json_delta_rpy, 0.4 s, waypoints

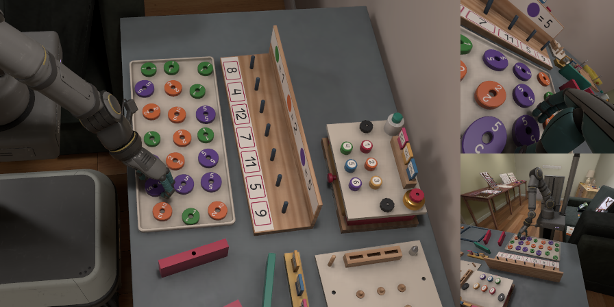R 368 -172 24, 0 0 -100, 79 -61 0, 47, tips 13 9 105, 18 69 106, 4 68 105. Base. Camera 385 -813 1226, 10 50 -86, 99 -10 6

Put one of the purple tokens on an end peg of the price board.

{"arm": {"position": {"x": 1.0, "y": 0.0, "z": -8.2}, "rotation": {"roll": 0.0, "pitch": -0.1, "yaw": 0.0}, "grip": 0.30, "thumb": {"thumb_x": 0.0, "thumb_y": 7.4, "thumb_z": -0.7}, "index": {"index_x": 0.2, "index_y": -7.5, "index_z": -0.8}, "middle": {"middle_x": 0.0, "middle_y": -5.0, "middle_z": 0.0}}, "base": {"forward": 0.0, "left": -0.2, "turn_left": 0.0}}
